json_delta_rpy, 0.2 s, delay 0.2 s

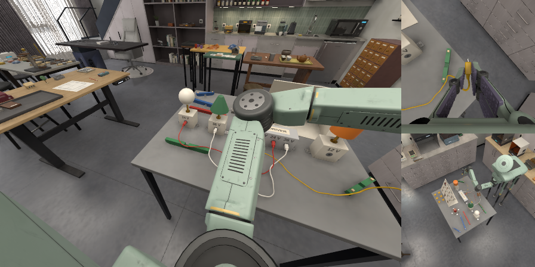R 608 -419 173, 29 -42 -86, -61 -77 17, 13. Base. Camera 232 34 483, 67 31 -67, 41 -91 0

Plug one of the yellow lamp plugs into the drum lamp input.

{"arm": {"position": {"x": 12.0, "y": 29.1, "z": -13.2}, "rotation": {"roll": -1.3, "pitch": 1.1, "yaw": 6.5}, "grip": 0.00}}
